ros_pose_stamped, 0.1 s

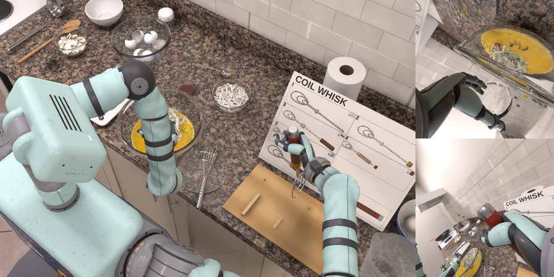R 445 -203 301, -30 94 -17, 95 30 0, 0, tips 17 50 94, 19 32 59, 5 31 55. L 372 143 163, 21 97 8, -95 18 24, 68, tips 12 6 104, 18 -77 105, 3 -72 105. Base. Camera -139 -480 1197, 45 37 -81, 61 -79 -2
right_pose: {position: {x: 0.4454, y: -0.2027, z: 0.3015}, orientation: {x: -0.452, y: -0.618, z: -0.381, w: 0.519}}
right_gripper: {position: 0.0000}
right_thumb: {thumb_x: 0.0174, thumb_y: 0.0500, thumb_z: 0.0940}
right_index: {index_x: 0.0188, index_y: 0.0325, index_z: 0.0588}
right_middle: {middle_x: 0.0049, middle_y: 0.0310, middle_z: 0.0552}
left_pose: {position: {x: 0.3717, y: 0.1430, z: 0.1625}, orientation: {x: -0.360, y: 0.574, z: 0.528, w: 0.511}}
left_gripper: {position: 0.0680}
left_thumb: {thumb_x: 0.0120, thumb_y: 0.0061, thumb_z: 0.1045}
left_index: {index_x: 0.0183, index_y: -0.0771, index_z: 0.1049}
left_middle: {middle_x: 0.0030, middle_y: -0.0718, middle_z: 0.1055}
base: {forward: 0.0000, left: 0.0000, turn_left: 0.000}

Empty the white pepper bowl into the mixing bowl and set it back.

right_pose: {position: {x: 0.4453, y: -0.2030, z: 0.3018}, orientation: {x: -0.452, y: -0.619, z: -0.380, w: 0.517}}
right_thumb: {thumb_x: 0.0206, thumb_y: 0.0612, thumb_z: 0.0870}
right_index: {index_x: 0.0184, index_y: 0.0321, index_z: 0.0551}
right_middle: {middle_x: 0.0052, middle_y: 0.0346, middle_z: 0.0504}
left_pose: {position: {x: 0.3715, y: 0.1426, z: 0.1628}, orientation: {x: -0.360, y: 0.574, z: 0.528, w: 0.511}}
left_gripper: {position: 0.0532}
left_thumb: {thumb_x: 0.0135, thumb_y: -0.0211, thumb_z: 0.1072}
left_index: {index_x: 0.0176, index_y: -0.0563, index_z: 0.1045}
left_middle: {middle_x: 0.0033, middle_y: -0.0673, middle_z: 0.1048}
base: {forward: 0.0000, left: 0.0002, turn_left: 0.000}
